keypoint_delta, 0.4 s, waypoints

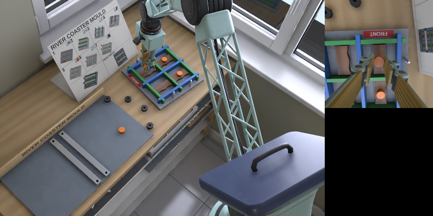R 54 1403 1183, -1 100 -1, -52 1 85, 26. Camera 2289, 8 83 56, 100 -9 0

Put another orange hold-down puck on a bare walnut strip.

R503507504487500525514499480
